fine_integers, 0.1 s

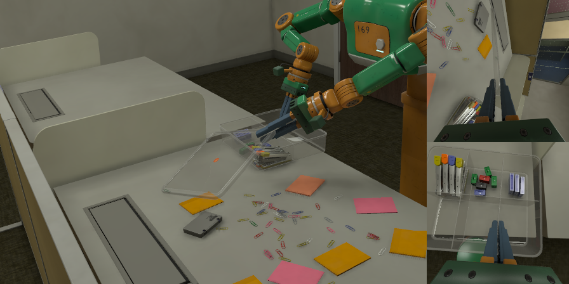R 309 -191 43, 44 -2 -90, -5 -100 0, 2. L 527 66 150, 68 -57 -47, 45 -18 88, 9. Camera 1131 1105 668, -38 -84 -40, -89 45 -10
30908,-19074,4315,30534,-756,7063,175,52657,6642,14967,18198,10200,4517,890

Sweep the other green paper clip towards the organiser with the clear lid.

30852,-19139,4042,30574,-745,6934,388,52702,6616,14844,18348,10286,4443,602
